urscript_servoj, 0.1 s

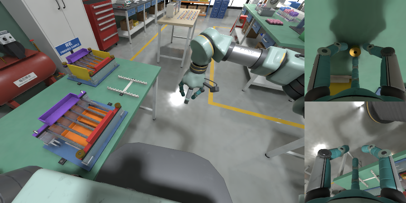R joints 96 24 -87 97 -123 116 108, 493 -76 951, 0 0 -100, -30 95 0, 36, tips 0 -26 146, 22 13 146, -23 13 147. L joints 120 108 -114 47 -133 106 -72, 94 827 817, 0 0 -100, 94 35 0, 43, tips 0 30 147, 26 -15 146, -26 -15 147. Torso joints 302. Base. Camera 101 19 1335, 65 13 -75, 19 -98 0
servoj([1.6753, 0.4158, -1.5227, 1.6983, -2.1381, 2.0202, 1.8820]) # right
rq_move(190) # right
set_thumb([0.000, -0.026, 0.146]) # right
set_index([0.022, 0.013, 0.146]) # right
set_middle([-0.023, 0.013, 0.147]) # right
servoj([2.0937, 1.8834, -1.9872, 0.8220, -2.3211, 1.8447, -1.2524]) # left
rq_move(177) # left
set_thumb([0.000, 0.030, 0.147]) # left
set_index([0.026, -0.015, 0.146]) # left
set_middle([-0.026, -0.015, 0.147]) # left
set_torso([0.302])
set_base([0.000, 0.000, 0.0000])

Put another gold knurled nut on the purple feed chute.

rq_move(189) # right
set_middle([-0.024, 0.013, 0.147]) # right
servoj([2.0941, 1.8821, -1.9886, 0.8195, -2.3195, 1.8446, -1.2548]) # left
rq_move(196) # left
set_thumb([0.000, 0.022, 0.147]) # left
set_index([0.020, -0.011, 0.146]) # left
set_middle([-0.019, -0.011, 0.147]) # left
set_base([0.000, 0.000, 0.0001])
